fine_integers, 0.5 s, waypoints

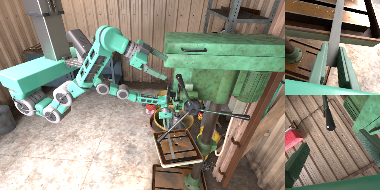R 680 -1 712, 72 48 -50, -35 87 34, 104. L 601 382 -5, 42 -70 -57, -86 -51 0, 19. Base. Camera 905 -601 986, -40 74 -55, 88 48 0
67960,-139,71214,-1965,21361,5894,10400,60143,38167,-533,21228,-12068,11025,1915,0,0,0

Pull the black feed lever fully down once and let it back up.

67603,-17,71192,-1899,21738,5602,10400,60170,38265,1283,21229,-12069,11009,23,-2,-1,0
